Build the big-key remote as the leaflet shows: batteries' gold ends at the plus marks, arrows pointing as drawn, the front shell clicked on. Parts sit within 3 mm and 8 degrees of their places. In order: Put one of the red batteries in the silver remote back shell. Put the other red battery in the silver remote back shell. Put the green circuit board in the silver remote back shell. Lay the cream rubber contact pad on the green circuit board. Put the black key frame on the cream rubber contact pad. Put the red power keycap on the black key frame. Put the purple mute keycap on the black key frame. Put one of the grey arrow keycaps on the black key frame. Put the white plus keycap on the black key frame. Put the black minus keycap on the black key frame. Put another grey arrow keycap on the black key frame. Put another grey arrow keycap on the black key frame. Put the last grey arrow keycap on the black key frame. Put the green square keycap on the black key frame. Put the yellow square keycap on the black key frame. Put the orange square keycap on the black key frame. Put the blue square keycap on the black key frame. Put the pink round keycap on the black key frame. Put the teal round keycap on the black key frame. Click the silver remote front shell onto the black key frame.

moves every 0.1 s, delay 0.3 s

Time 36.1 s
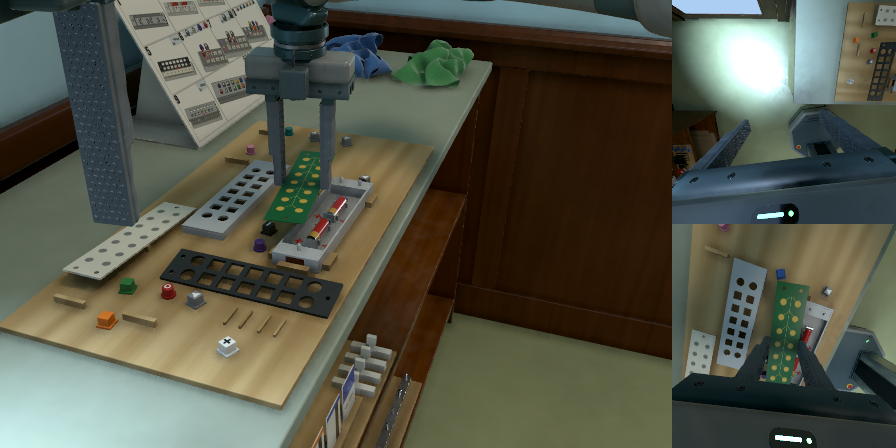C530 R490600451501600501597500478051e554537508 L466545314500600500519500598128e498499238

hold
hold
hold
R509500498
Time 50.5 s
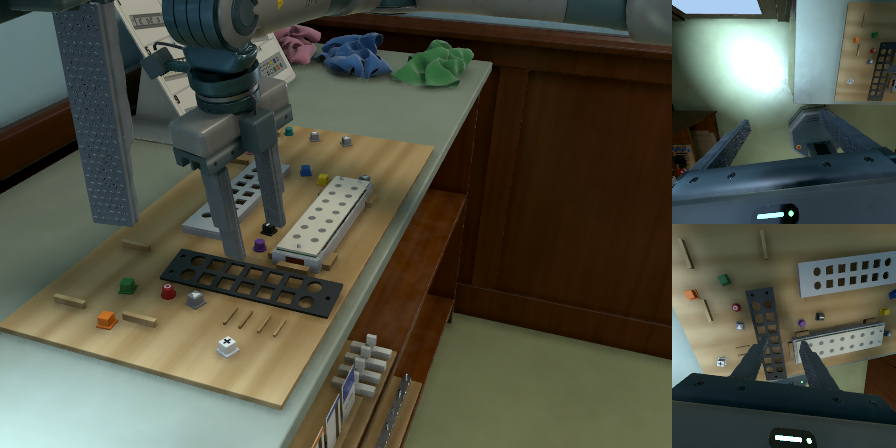C530 R477600414509599513554484582059e519535477 L466545314500600500519500598128e498499238

hold
hold
R501499501
hold
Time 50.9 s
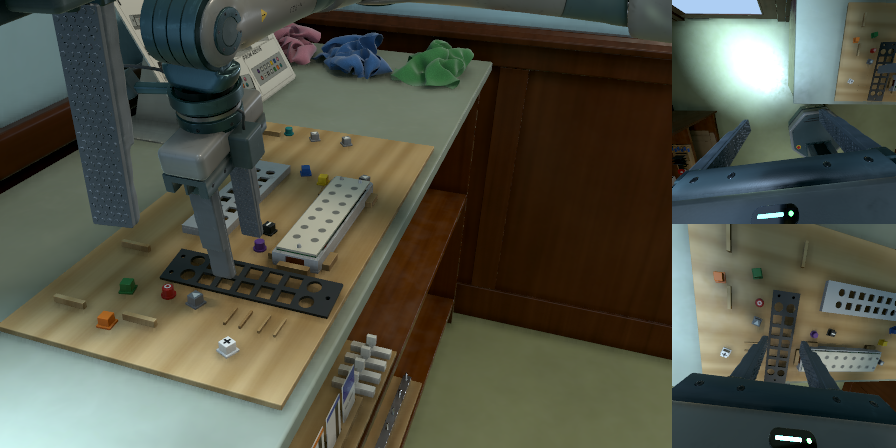C530 R474601409507598518534481592059e514530470 L466545314500600500519500598128e498499238

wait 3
R501499501
R501499502
hold
R501499501
hold
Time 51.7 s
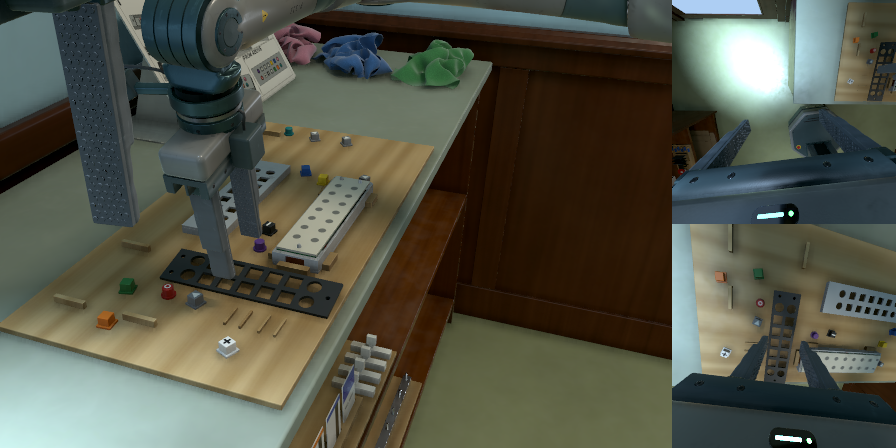C530 R474601410506598518534481592059e514530470 L466545314500600500519500598128e498499238

hold
R503499499499500500507
R506501498498500501500
R508510498497500501500
R508519498497500501500
R507523498
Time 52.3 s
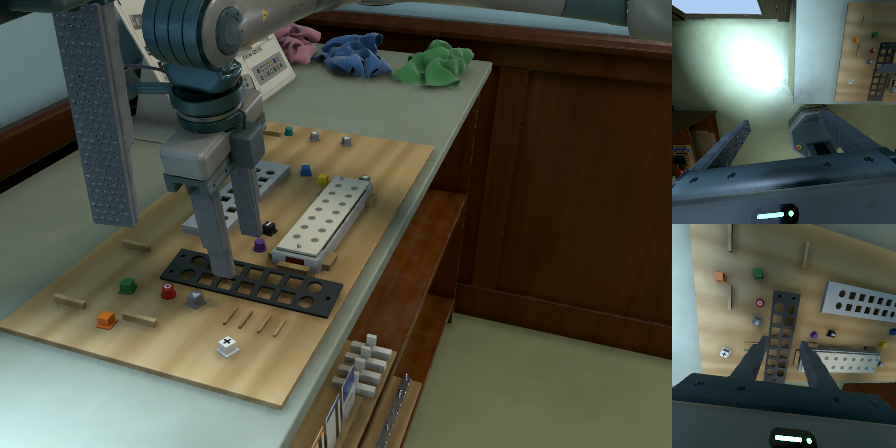C530 R474601409506598517534482592066e514530470 L466545314500600500519500598128e498499238

R505521499
R503514500
R502508500
hold
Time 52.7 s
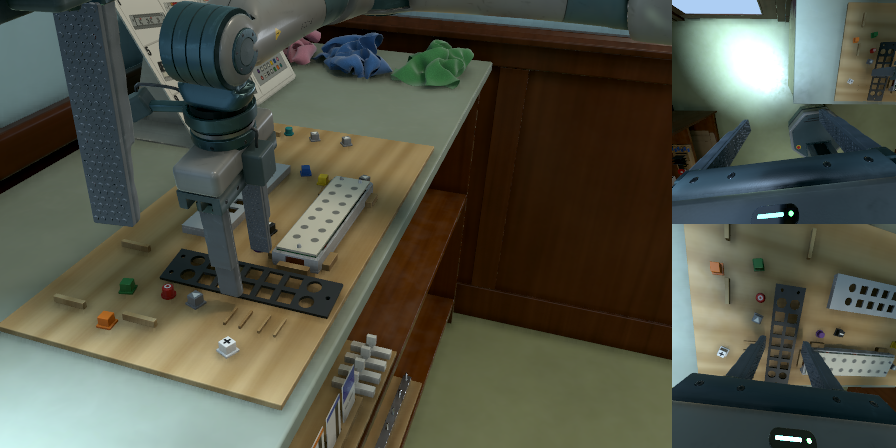C530 R476607409505599515534484593066e516534472 L467545314500600500519500598128e498499238

R501501500
hold
R501500500499500500481
hold
hold
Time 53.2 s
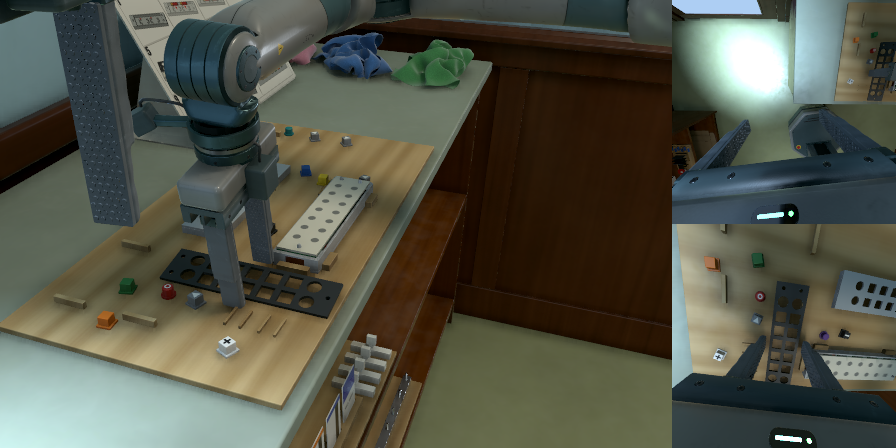C530 R476610409505599514534485593066e516536472 L467545314500600500519500598128e498499238

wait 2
R501494501500500500493
R502487501500500500504
R501478501
R502472501500501500500
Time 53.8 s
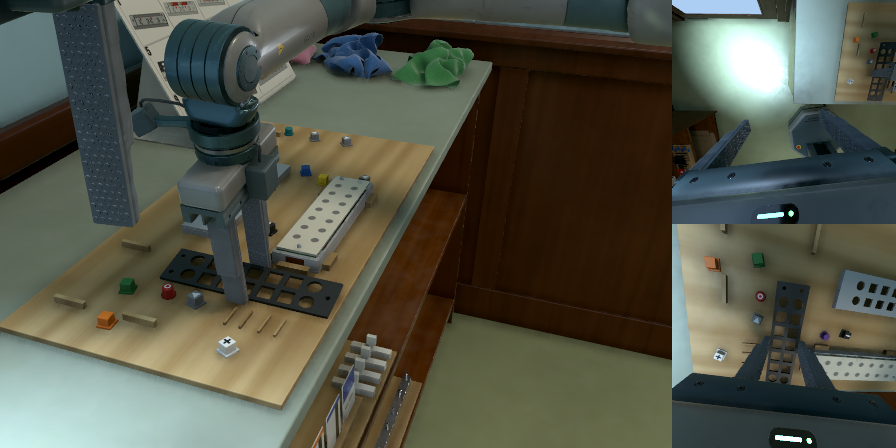C530 R476610408505599514534485593051e516536472 L466545314500600500519500598128e498499238

R503473504500505500500
R505478510499512501500
R508485520498523501500
R511491530497534502500
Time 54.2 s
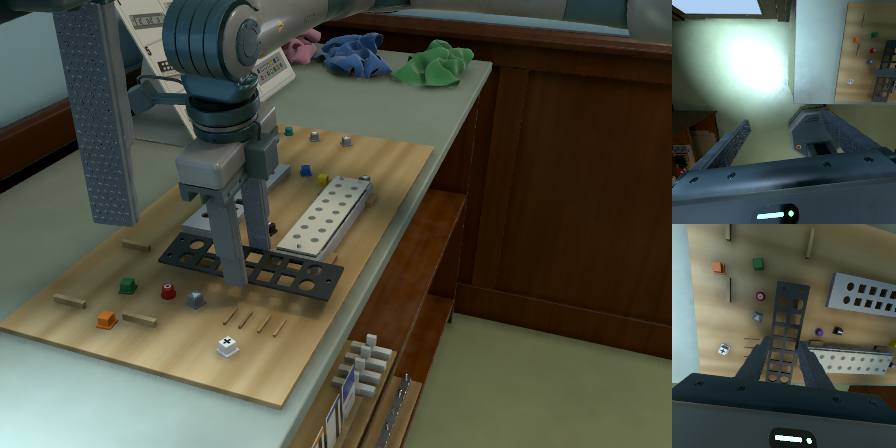C530 R477603409505599514535485593051e516533473 L467545314500600500519500598128e498499238

R514495538497544502500
R515498542497549503500
R516499544497552503500
R516500545497553504500
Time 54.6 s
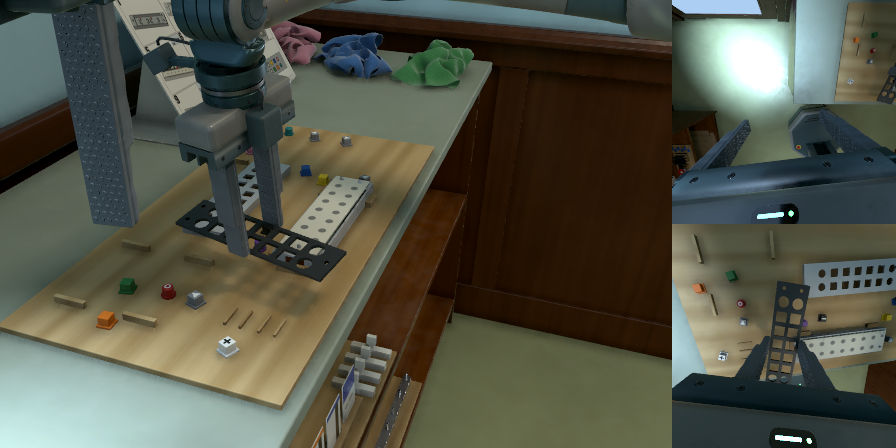C530 R479598416507599510560488579051e520531479 L466545314500600500519500598128e498499238

R515500545498553505500e542502538
R514501545499552505500e542501535
R513503540500546504500e536499528
R511506534501539503500
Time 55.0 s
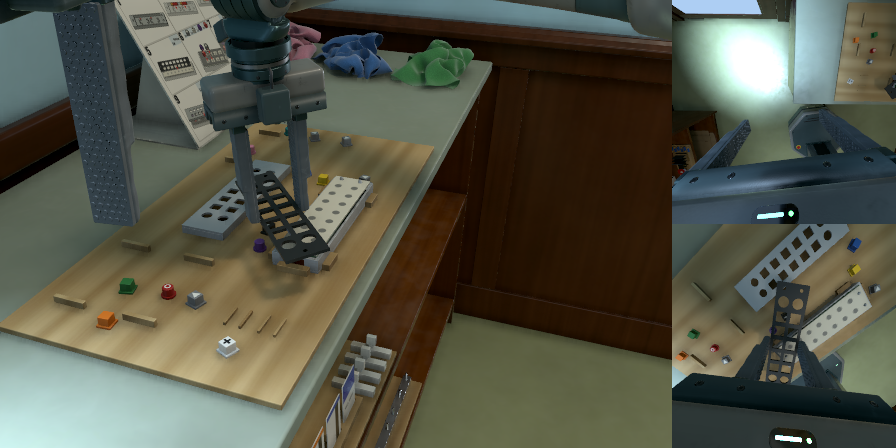C530 R484598430506600502595494531051e533532493 L467545314500600500519500598128e498499238

R508507524501529503500
R505507516501520502500
R504507509
R502505504
